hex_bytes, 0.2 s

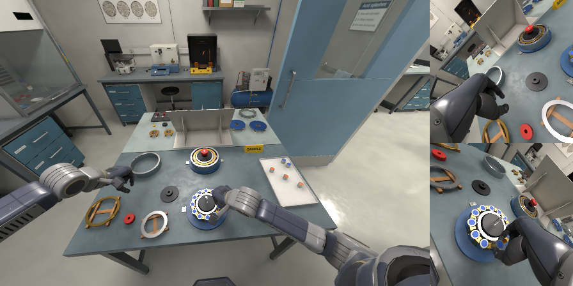R 19 610 289, 1 100 0, -56 0 83, 10, tips 16 29 124, 15 63 125, 7 45 63, -10 43 56, -22 42 51. L -342 508 318, 0 100 0, -9 0 -100, 6, tips 15 -32 125, 16 -62 125, 6 -44 74, -10 -40 66, -22 -39 60. Base. Camera 681, 0 66 76, 100 0 0

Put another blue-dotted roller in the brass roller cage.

7FF7FD84F800800800E018047B180D80384780E800800800800800800800800800800800800800800800F1D800800800800800800800800800800800800800800800800800800
